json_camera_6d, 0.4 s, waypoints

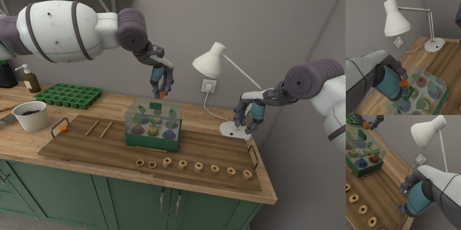R 256 36 592, -8 83 56, -22 -56 80, 25, tips 21 35 153, 34 81 155, 9 81 155. L -49 -91 652, -9 82 56, -56 43 -71, 18, tips 22 -39 153, 34 -78 154, 9 -78 154. Base. Camera 1488, 8 -82 -56
{"right": {"position": [0.256, 0.036, 0.592], "rotation": [-0.973, 0.059, -0.222, -0.216, -0.561, 0.799], "gripper": 0.025, "thumb": [0.021, 0.035, 0.153], "index": [0.034, 0.081, 0.155], "middle": [0.009, 0.081, 0.155]}, "left": {"position": [-0.049, -0.091, 0.652], "rotation": [0.827, 0.377, -0.418, -0.555, 0.430, -0.712], "gripper": 0.018, "thumb": [0.022, -0.039, 0.153], "index": [0.034, -0.078, 0.154], "middle": [0.009, -0.078, 0.154]}, "base": [0.000, 0.000, 0.000]}

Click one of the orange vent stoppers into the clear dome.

{"right": {"position": [0.256, 0.037, 0.592], "rotation": [-0.973, 0.058, -0.223, -0.216, -0.561, 0.799], "gripper": 0.025, "thumb": [0.021, 0.035, 0.153], "index": [0.034, 0.081, 0.155], "middle": [0.009, 0.081, 0.155]}, "left": {"position": [-0.003, -0.051, 0.670], "rotation": [0.789, 0.400, -0.467, -0.609, 0.411, -0.678], "gripper": 0.004, "thumb": [0.022, -0.047, 0.151], "index": [0.033, -0.074, 0.153], "middle": [0.009, -0.074, 0.152]}, "base": [0.000, 0.000, 0.000]}
